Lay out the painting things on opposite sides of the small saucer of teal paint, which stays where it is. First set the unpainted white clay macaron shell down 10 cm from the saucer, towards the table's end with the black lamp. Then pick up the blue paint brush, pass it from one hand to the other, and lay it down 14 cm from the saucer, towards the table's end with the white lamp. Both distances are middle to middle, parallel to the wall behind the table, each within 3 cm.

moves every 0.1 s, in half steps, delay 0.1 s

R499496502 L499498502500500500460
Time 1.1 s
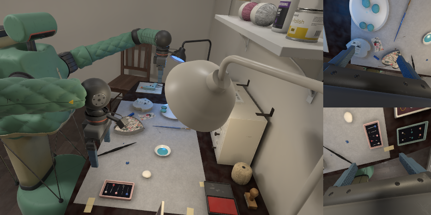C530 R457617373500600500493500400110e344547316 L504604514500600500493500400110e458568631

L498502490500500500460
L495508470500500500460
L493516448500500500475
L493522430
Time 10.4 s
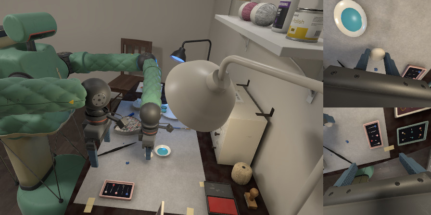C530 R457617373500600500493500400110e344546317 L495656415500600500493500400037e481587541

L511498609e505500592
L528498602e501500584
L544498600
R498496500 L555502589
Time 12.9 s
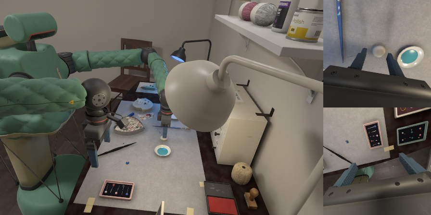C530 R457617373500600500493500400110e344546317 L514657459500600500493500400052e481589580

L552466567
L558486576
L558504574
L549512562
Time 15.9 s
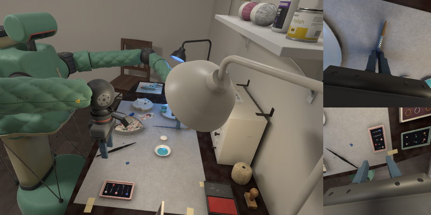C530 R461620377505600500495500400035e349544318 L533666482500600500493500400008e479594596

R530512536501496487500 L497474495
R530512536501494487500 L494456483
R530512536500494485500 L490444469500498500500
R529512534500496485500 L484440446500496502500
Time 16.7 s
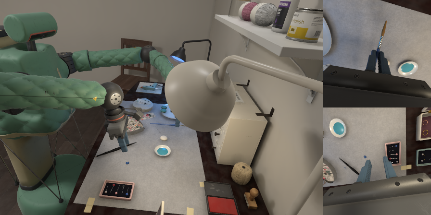C530 R475627392523597501502501400032e361538323 L529651465499600500496500400008e481586582

R530514536499496488500 L473490391500492500500
R529516534499496488500 L470494390500492500500
R531518531500494485500 L470494390498492500500
R528522528501494487500 L471494394498492500500
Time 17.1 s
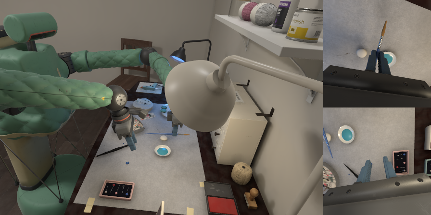C530 R482631399531595502505500400032e369535327 L524649441498600501502501400008e482585561

R528524528501496487500 L471492394500492500500
R527526524499496490500 L477492407500494500500
R526528522499496490500 L478494421498496500500
R525530518 L483494440498496500500
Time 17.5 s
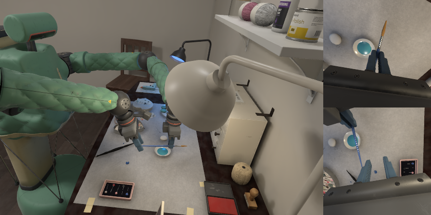C530 R488636404539592503509500400032e377534329 L518649419497600501508501400008e481586540

R520530514 L488496460
R517528508 L493496481
R514522505 L497496495
R509518504
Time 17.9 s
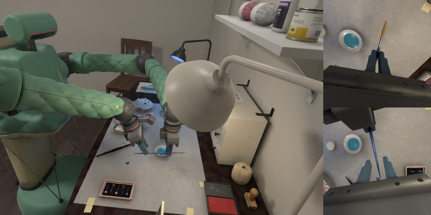C530 R493644407542591504510500401032e385534332 L516649409497600500510500400008e479586531

R505514503
R502508501
R500504502
hold
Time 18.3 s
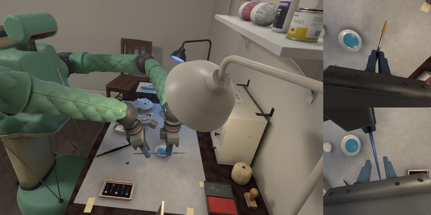C530 R495647407542591504510500400032e388535333 L516648409497600500510500400008e479586531

R499498502
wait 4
R497494503
hold
R497494503
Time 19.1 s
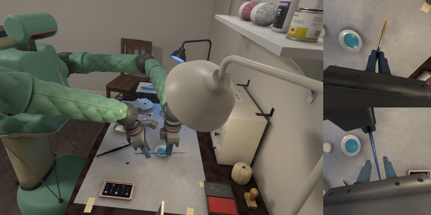C530 R495648407542591504510500401032e388535333 L516648409497600500510500400008e479586531

hold
hold
R499500502500500498468
R499504502
hold
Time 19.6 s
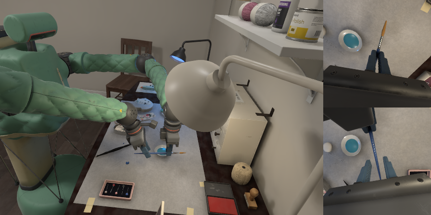C530 R495647407542591504510500400032e388535333 L516648409497600500510500400008e479586531

hold
hold
L497496503500500500524
hold
hold
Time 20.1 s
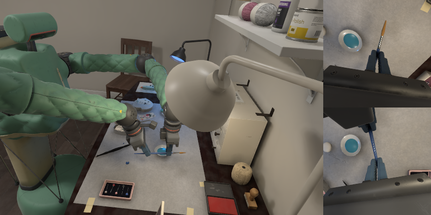C530 R495648407542590504510499401005e389535333 L516648409497600500509500400008e479586531

R500496502500500500500
hold
hold
R498498500 L498494500
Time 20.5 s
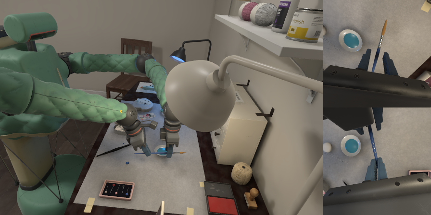C530 R495648407542591504510500401005e389535333 L516648409497600500509500400032e479586531

R499502494 L499482502
R500508485 L500468506
R501514479500506502500 L500458523
R501520473500512502500 L501456537
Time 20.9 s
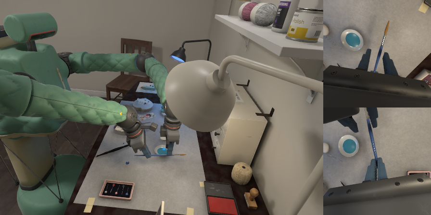C530 R496650405542591504510500400005e388536332 L516644410497600500509500400032e479585531

R503528472499516504500 L501470543e502486526
R504536474499518504500 L499484537e503496520
R501540479499518504500 L500492523
R499540486500514502500
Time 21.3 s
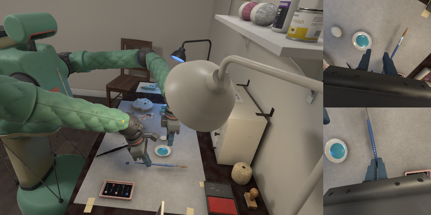C530 R497657399539592499498500400005e391538332 L516639418497600500509500400032e480580539

R499534494
R498526499500502500500 L498496500
R499516502
R499506502
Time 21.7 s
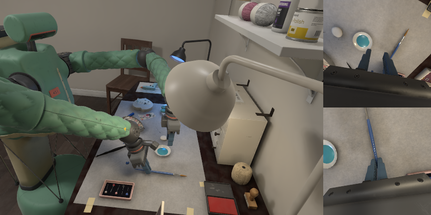C530 R497665397539592497493500400005e395541332 L517639418497600500510500400032e480580539

hold
hold
R499498502500500500527
hold
hold
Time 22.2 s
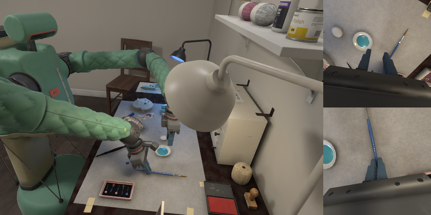C530 R497665398539592497493500400008e395542333 L517639418497600500510500400032e480580539

hold
R498494500
R498482500
R496466501
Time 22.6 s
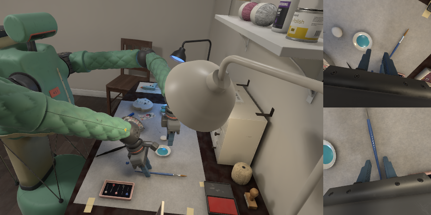C530 R497665398539592497493500400032e395542333 L517639418497600500509500400032e480580539

R497446503
R499430502
R499420502
R499420502
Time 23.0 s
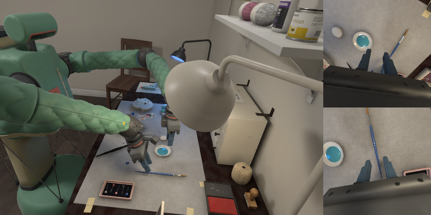C530 R497655398539592497493500400032e390538332 L517639418497600500509500400032e480580539

R499430502
R499446502
R499470502 L499498502
hold
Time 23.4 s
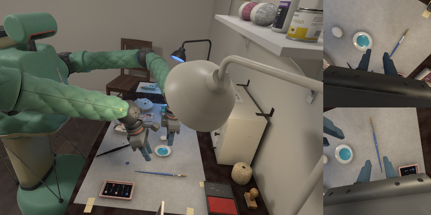C530 R497642398539592498493500400032e384533332 L517639418497600500510500400032e480580539

hold
hold
R498496500
hold
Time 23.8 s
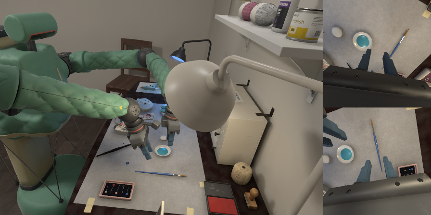C530 R497641398539592497493500400032e383533332 L517639418497600500509500400032e480580539

hold
hold
hold
hold
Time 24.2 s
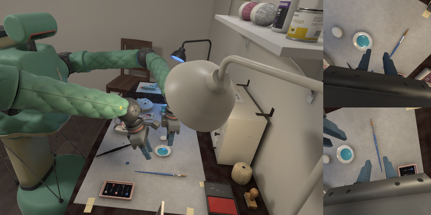C530 R497640398539592497493500400032e383533332 L517639418497600500509500400032e480580539

hold
hold
hold
hold
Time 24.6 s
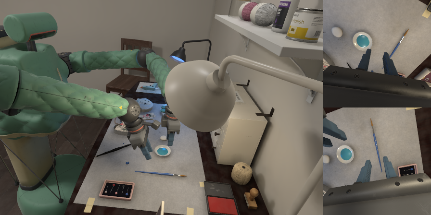C530 R497640398539592497493500400032e383533332 L517639418497600500509500400032e480580539

done
